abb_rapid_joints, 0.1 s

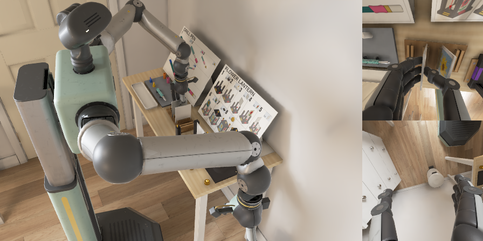R joints -5 127 -3 105 -70 33 22, 413 -530 354, 0 0 -100, 0 100 0, 126, tips 0 -75 145, 23 74 147, 0 74 147, -23 74 147. L joints 104 57 -128 110 -67 -5 -121, 454 367 104, -1 11 -99, 14 -98 -11, 0, tips 0 9 144, 23 -6 146, 0 -6 146, -23 -7 146. Torso joints 760. Base. Camera 135 -968 1209, 18 72 -67, 97 -24 0
T_ROB_R: MoveAbsJ [-5.3,126.9,-3.4,105.0,-69.8,32.9,21.7], vmax, fine, tool0;
T_ROB_R: g_MoveTo 126.1;
T_ROB_R: Set_thumb [0.0,-75.3,145.1];
T_ROB_R: Set_index [23.0,73.6,146.7];
T_ROB_R: Set_middle [0.0,73.6,146.7];
T_ROB_R: Set_ring [-23.0,73.6,146.7];
T_ROB_L: MoveAbsJ [103.7,56.6,-128.3,109.7,-67.3,-4.9,-121.4], vmax, fine, tool0;
T_ROB_L: g_MoveTo 0.0;
T_ROB_L: Set_thumb [0.0,9.1,144.0];
T_ROB_L: Set_index [23.0,-6.2,146.2];
T_ROB_L: Set_middle [0.0,-6.5,145.9];
T_ROB_L: Set_ring [-23.0,-6.6,146.3];
Set_torso [759.6];
Set_base [0.0,0.0,0.0];

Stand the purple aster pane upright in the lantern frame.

T_ROB_L: MoveAbsJ [104.5,56.9,-128.0,110.2,-68.1,-4.5,-121.2], vmax, fine, tool0;
T_ROB_L: g_MoveTo 0.5;
T_ROB_L: Set_thumb [0.0,-17.5,127.6];
T_ROB_L: Set_index [23.0,9.4,138.7];
T_ROB_L: Set_middle [0.0,7.1,139.3];
T_ROB_L: Set_ring [-23.0,8.4,139.3];
Set_base [0.0,-0.1,0.0];
